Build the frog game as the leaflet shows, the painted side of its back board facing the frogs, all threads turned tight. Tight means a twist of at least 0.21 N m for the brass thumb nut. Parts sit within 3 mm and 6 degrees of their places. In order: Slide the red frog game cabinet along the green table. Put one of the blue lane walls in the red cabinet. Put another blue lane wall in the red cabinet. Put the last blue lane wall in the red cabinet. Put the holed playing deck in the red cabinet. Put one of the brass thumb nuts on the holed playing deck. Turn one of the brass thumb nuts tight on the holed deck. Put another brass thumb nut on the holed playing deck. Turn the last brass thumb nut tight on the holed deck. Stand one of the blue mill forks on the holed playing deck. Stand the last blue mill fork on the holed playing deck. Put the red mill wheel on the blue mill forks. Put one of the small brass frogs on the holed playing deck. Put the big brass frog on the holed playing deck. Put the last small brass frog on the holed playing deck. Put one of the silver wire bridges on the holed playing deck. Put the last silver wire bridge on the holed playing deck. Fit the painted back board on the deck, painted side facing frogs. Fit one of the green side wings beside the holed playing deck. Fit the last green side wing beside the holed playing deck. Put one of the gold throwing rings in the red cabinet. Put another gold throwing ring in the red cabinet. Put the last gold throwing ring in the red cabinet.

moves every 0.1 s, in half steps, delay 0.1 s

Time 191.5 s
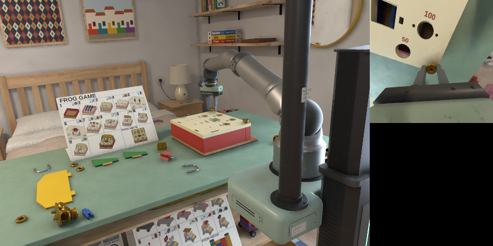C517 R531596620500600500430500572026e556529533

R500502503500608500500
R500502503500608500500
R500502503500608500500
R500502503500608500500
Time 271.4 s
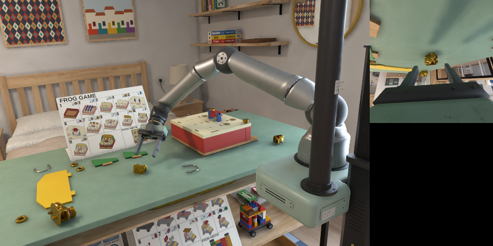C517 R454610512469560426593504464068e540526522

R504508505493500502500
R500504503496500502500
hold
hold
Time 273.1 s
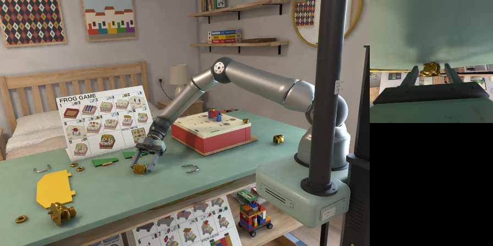C517 R449620502465555424592504461068e536532521

hold
hold
hold
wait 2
R502478501
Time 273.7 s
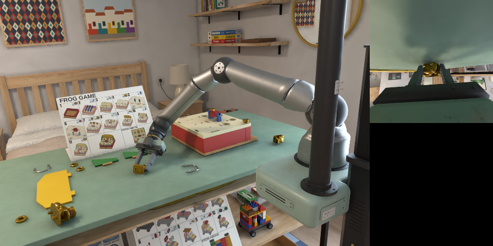C517 R449620502465555424592504461043e536532521

R504454505504500501500
R516432526515498506500
R526418549526498512500
R536408563535498516500
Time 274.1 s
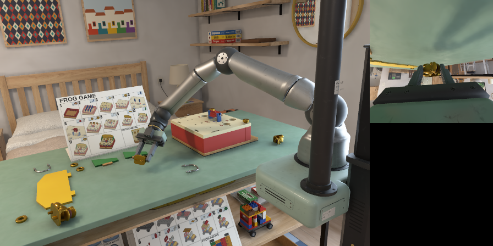C517 R453606508463562430592513463043e542518519

R541408570540496517500
R543418576545496516500
R544434582551494518500
R545458580555492516500
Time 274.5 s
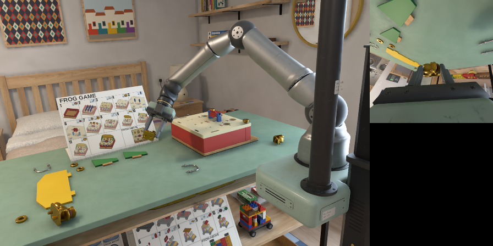C517 R462588524455577454590537475043e556497512

R544482579558490512500
R542494578557490510500
R542498575557490507500
R543500576559490504500
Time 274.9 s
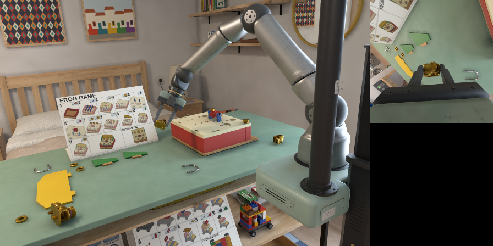C517 R472586542451586487587549501043e564487506

R543500576559490501500
R543500576558490495500
R543498576558490492500
R547498581559490491500
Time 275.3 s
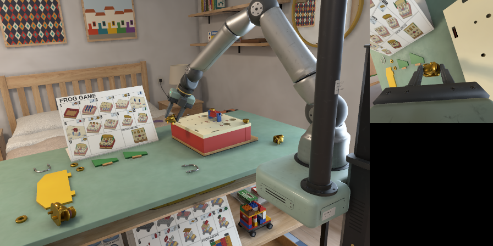C517 R482586559453586522587540529043e566482500

R554496589557490490500
R558496594550492489500
R559496595543494489500
R553502583534496490500
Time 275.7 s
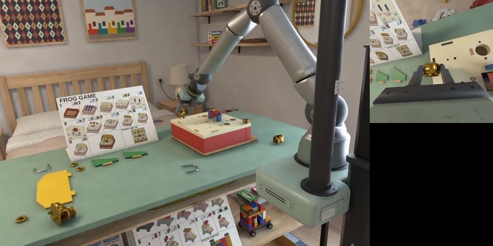C517 R495585579457575550587518547043e565481498

R540506564524498490500
R521514535514500495500
R506518512
R502514501
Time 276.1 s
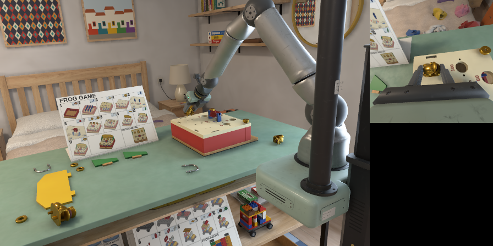C517 R500587588460570558587509549043e562484500

R500506500
R500502500
hold
hold
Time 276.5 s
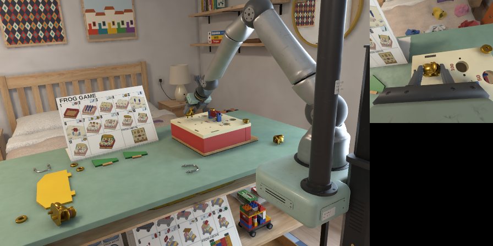C517 R500588588460570558587509549043e562484500

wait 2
R500502500501500498500
R500506500
R498510499498502499500
R501512498
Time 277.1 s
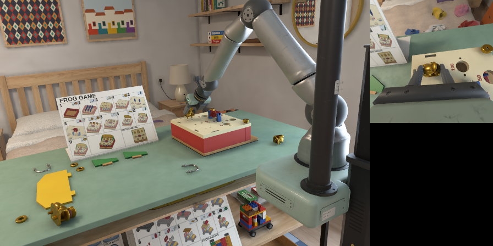C517 R500590588461571558587508549043e560485500

R500510500
R500510500
R500512500
R501512498
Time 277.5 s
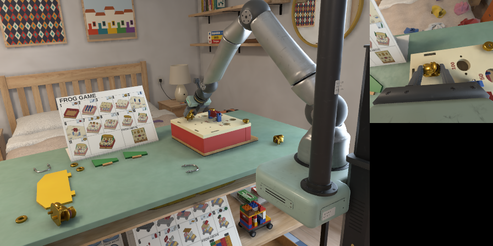C517 R500592588461571558587508548043e559486501

R500510500
R500510500
R500510500
R501508498
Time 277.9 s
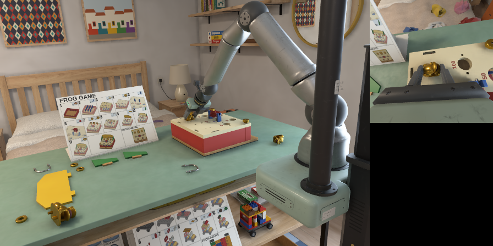C517 R500594588461571559587508548043e558487502

hold
hold
R500504500500500497519
hold
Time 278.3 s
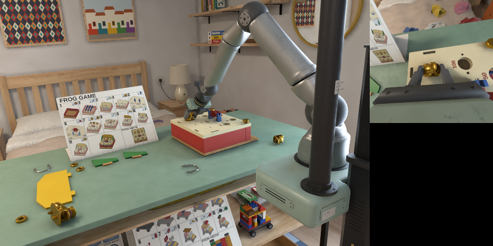C517 R500595588461571559587508548060e558487502

R500502500
hold
R502496497
R509482484
R515468469499500502526
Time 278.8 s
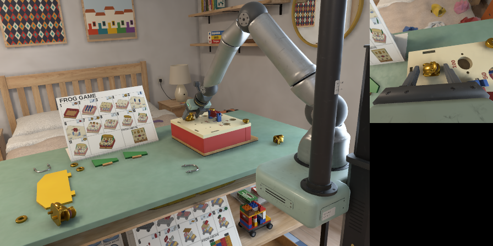C517 R501594587461571559587508548062e559486500

R512456447496502505500
R498458424491506509500
R468474405485508514500
R442494393476510520500
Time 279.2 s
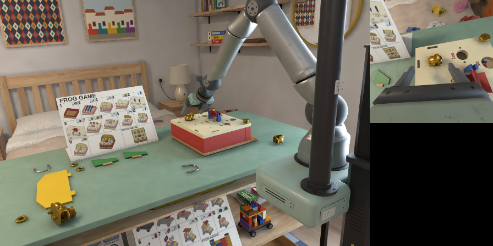C517 R501586573459572556588515545088e563478488

R431502390472514522500
R431502388468516524500
R429502386462516524500
R430502389460518525500
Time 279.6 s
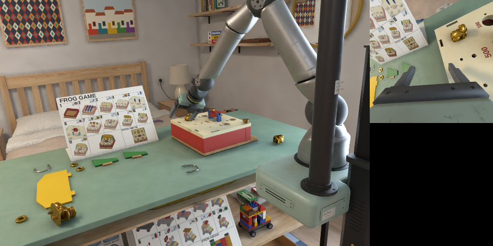C517 R486586549452575545587539529088e562476481

R428500385457520525500
R429500384454520526500
R430498389454520526500
R428498388454520526500
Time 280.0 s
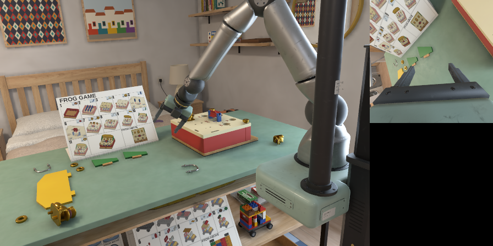C517 R470586523442577527580560499088e562477482

R429500386452520522500
R431498388450520518500
R429498386448518514500
R429498386447518511500
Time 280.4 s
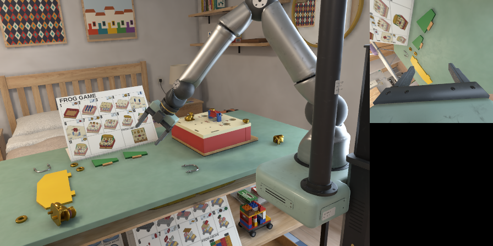C517 R455586498433574509567565463088e558480487

R429498386449518509500
R431500385449516509500
R431508388449516509500
R433520394450516508500
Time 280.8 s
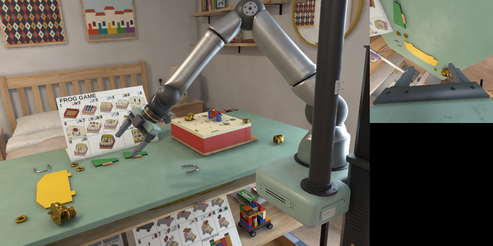C517 R439586472428569490555548431088e548491495

R437540397455514504500
R440556406460510503500
R447564414466508502500
R453566426470508500500
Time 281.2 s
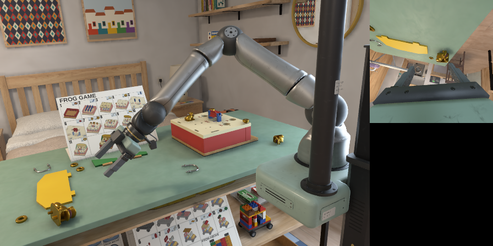C517 R425596450425561475546523414088e533515506

R462558437476504500500
R471548454480504500500
R482532470487502501500
R489520482494502501500
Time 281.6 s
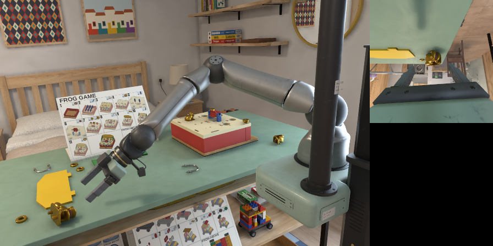C517 R417607437424557468543506410088e525534506

R494510491497500500500
R496506495497500500500
hold
hold
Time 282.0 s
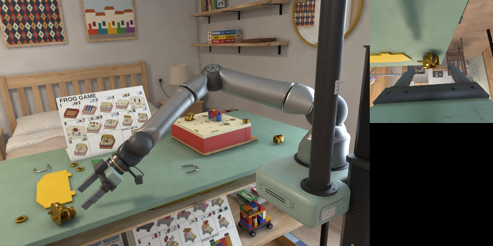C517 R416609435424556467542504409088e524537506

hold
hold
hold
R485508497500490500500
R469516495500478500500
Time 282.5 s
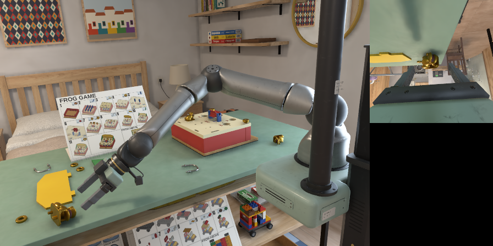C517 R415610435425555465545504411088e523536505

R456524493500470500500
R449526492500466500500
R452522487500472500500
R465518484500482500500
